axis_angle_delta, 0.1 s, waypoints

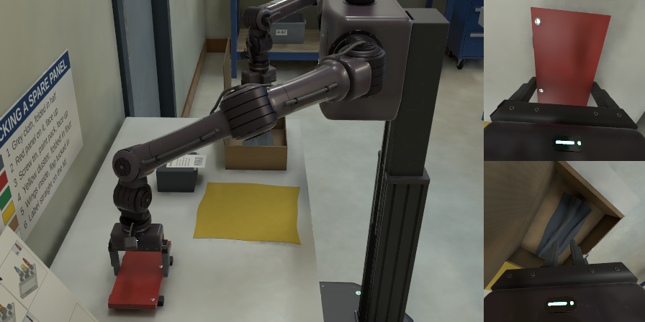R 302 -330 952, 0 0 -100, -77 -64 0, 22. L 562 380 837, 0 0 -100, 100 0 0, 105. Base. Camera 279 1388 1714, 4 -87 -50, -100 -4 0

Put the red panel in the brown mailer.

right position: 0.0 0.0 0.0
left position: -0.3 -0.2 7.2; rotation: -0.49 -0.87 0.01 0.5; gripper: 9.5
base: 0.0 0.0 0.0
